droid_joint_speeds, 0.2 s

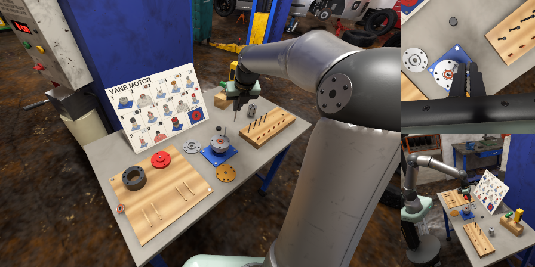R joints 16 19 24 95 -10 53 4, 592 33 212, 26 2 -97, 12 -99 1, 5. Torso joints 489. Base. Head 2 45. Camera 14 153 645, 70 3 -71, 4 -100 0

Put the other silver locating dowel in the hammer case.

[-0.11, -0.36, 0.20, 0.48, 0.17, -0.16, -0.10, 1.00, 0.000, 0.000, 0.000, 0.00, 0.00, 0.00]
